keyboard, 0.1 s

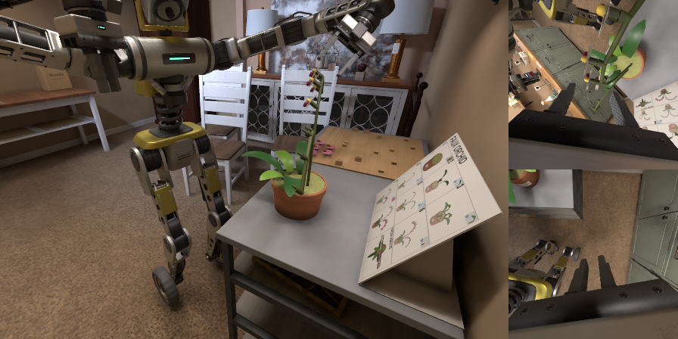R -309 79 531, 10 99 -10, -27 -7 -96, 19. L 222 48 749, -63 73 -27, 77 59 -24, 64. Base. Camera 1244, 0 46 89, 100 0 0

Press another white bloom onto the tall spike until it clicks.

L> a1 f1 s1
